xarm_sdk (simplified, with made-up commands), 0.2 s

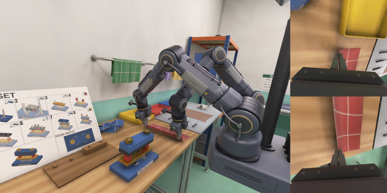R 334 82 37, 1 -37 -93, 1 -93 37, 2. L 566 86 36, 1 -37 -93, 1 -93 37, 2. Base. Camera 45 832 406, 58 -79 -20, -79 -60 9
right.set_servo_cartesian([334.2, 82.4, 37.4, 158.2, -0.1, 0.7])
right.set_gripper_position(17)
left.set_servo_cartesian([566.2, 85.5, 36.1, 158.1, 0.0, 0.9])
left.set_gripper_position(18)
base.move(0.0, 0.0, 0.0)

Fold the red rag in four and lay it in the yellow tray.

right.set_servo_cartesian([333.9, 96.0, 28.5, 155.6, -0.1, 0.7])
right.set_gripper_position(7)
left.set_servo_cartesian([566.8, 99.7, 28.0, 155.6, 0.0, 0.9])
left.set_gripper_position(0)
base.move(0.0, -0.1, 0.0)
